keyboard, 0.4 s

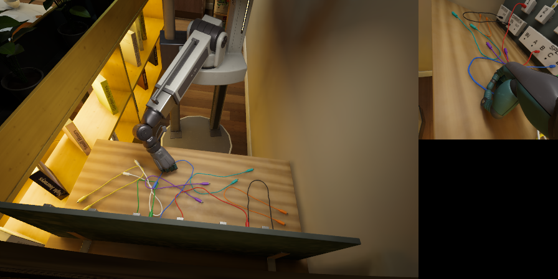R -97 905 484, 16 98 14, 66 0 -75, 0, tips 18 39 102, 20 53 103, 7 36 87, -9 31 78, -18 32 70. Base. Camera 899, 8 81 58, 100 -9 0

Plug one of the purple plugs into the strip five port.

> d14 w6 q1 thumb 0 3 0 index 0 -3 -1
